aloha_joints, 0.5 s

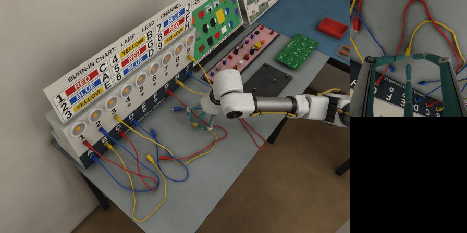R joints 19 46 -33 119 37 -91 -44, 540 -298 53, 31 -2 -95, 6 100 0, 25, tips 0 -19 199, 16 9 199, -16 9 199. Torso joints 452. Base. Camera 266 264 957, 32 -48 -82, -82 -57 1
[0.334, 0.801, -0.576, 2.075, 0.638, -1.589, -0.773, 0.14, 0.000, -0.019, 0.199, 0.016, 0.009, 0.199, -0.016, 0.009, 0.199, 0.452, 0.000, 0.000, 0.000]

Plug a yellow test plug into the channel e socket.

[0.305, 0.864, -0.600, 2.015, 0.721, -1.415, -1.046, 0.14, 0.000, -0.019, 0.199, 0.016, 0.009, 0.199, -0.015, 0.009, 0.199, 0.452, 0.000, 0.000, 0.000]
